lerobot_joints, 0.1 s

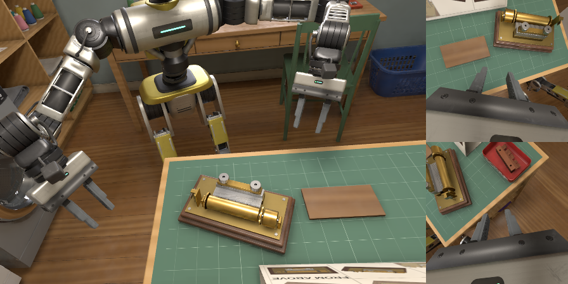R joints 46 45 -17 94 -113 97 -17, 530 -299 961, 38 32 -87, 65 -76 0, 35. L joints 80 62 -74 106 -89 68 -7, 494 214 962, 32 -38 -86, -76 -65 0, 43. Torso joints 369. Base. Camera 890 -144 1413, -69 19 -70, 36 93 -10
{"right_j1.pos": 45.7, "right_j2.pos": 44.7, "right_j3.pos": -17.0, "right_j4.pos": 94.5, "right_j5.pos": -113.0, "right_j6.pos": 97.1, "right_j7.pos": -17.5, "right_grip.pos": 31, "left_j1.pos": 80.2, "left_j2.pos": 61.9, "left_j3.pos": -74.0, "left_j4.pos": 106.0, "left_j5.pos": -88.8, "left_j6.pos": 68.4, "left_j7.pos": -6.7, "left_grip.pos": 39, "t1.pos": 368.6, "forward.pos": 0.0, "left.pos": 0.0, "turn_left.pos": 0.0}

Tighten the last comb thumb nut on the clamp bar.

{"done": true}
